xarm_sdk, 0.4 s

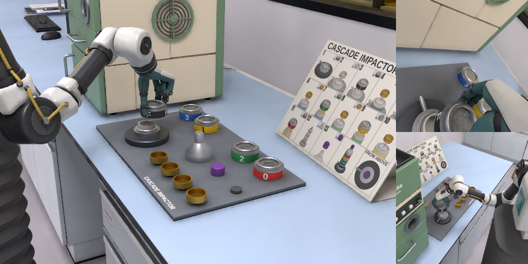R 460 -277 107, 0 0 -100, 99 14 0, 64, tips 15 7 125, 24 86 125, 6 87 125, -10 43 56, -22 41 51. Base. Camera -551 -1095 581, 77 51 -39, 56 -83 0
arm.set_servo_cartesian([459.6, -277.0, 106.8, 179.9, 0.2, 98.1])
arm.set_gripper_position(569)
arm.move_thumb(15.1, 7.1, 124.7)
arm.move_index(24.0, 86.0, 125.4)
arm.move_middle(6.1, 86.7, 125.3)
arm.move_ring(-10.0, 43.3, 55.8)
arm.move_little(-21.6, 41.4, 51.1)
base.move(0.0, 0.0, 0.0)

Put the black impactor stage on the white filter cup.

arm.set_servo_cartesian([449.5, -258.0, 91.5, 180.1, 0.0, 98.3])
arm.set_gripper_position(441)
arm.move_thumb(15.7, 32.3, 121.8)
arm.move_index(22.8, 73.2, 124.6)
arm.move_middle(6.0, 72.5, 123.3)
arm.move_ring(-10.1, 43.6, 55.5)
arm.move_little(-21.1, 41.4, 51.1)
base.move(0.1, 0.0, 0.0)
